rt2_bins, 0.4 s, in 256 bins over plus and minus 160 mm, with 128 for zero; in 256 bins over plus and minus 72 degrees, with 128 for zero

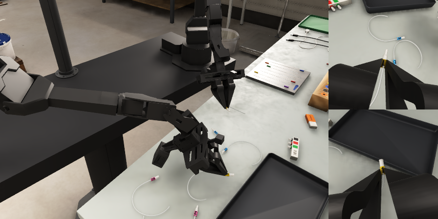R 531 51 75, 59 33 -74, 65 -74 19, 6. L 379 259 79, 58 -31 -75, -44 -90 3, 6. Camera 729 -308 572, -58 52 -63, 66 75 0

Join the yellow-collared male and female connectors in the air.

0 71 105 185 90 89 157 255 131 84 191 123 115 77 255
